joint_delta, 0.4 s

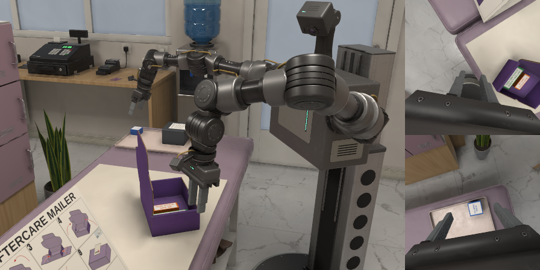R joints 102 57 -126 29 -59 21 -74, 551 -799 133, 30 -22 -93, -57 -82 0, 93. L joints 123 30 -125 102 -65 19 -7, 555 263 196, 9 0 -100, 25 -97 3, 34. Torso joints 587. Base. Camera 822 1138 736, -29 -89 -36, -95 30 1

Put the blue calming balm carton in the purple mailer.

R421514539516565489530471 L500499500499500500500500 B500500500
